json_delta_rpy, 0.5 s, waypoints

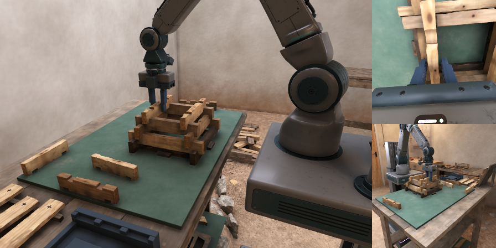R 531 -22 131, 0 1 -100, -100 -7 0, 28. Base. Camera 88 676 423, 40 -83 -40, -90 -43 -2

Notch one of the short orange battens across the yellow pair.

{"arm": {"position": {"x": -0.1, "y": -0.6, "z": 1.0}, "rotation": {"roll": -0.4, "pitch": 0.0, "yaw": -0.1}, "grip": 0.40}, "base": {"forward": 0.1, "left": 0.0, "turn_left": 0.0}}
